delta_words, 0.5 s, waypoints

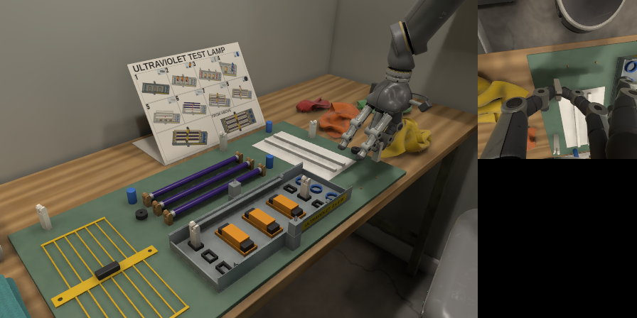R 386 470 901, -6 100 -4, -83 -8 -55, 5, tips 0 -14 175, 30 112 167, 0 14 177, -30 112 166. Base. Camera 565, 1 50 86, 100 -1 0

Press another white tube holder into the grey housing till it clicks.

R left 101 up 7 near 96 ccw 5 close 5t500526486i500495503m500460476r500485509 B500500500
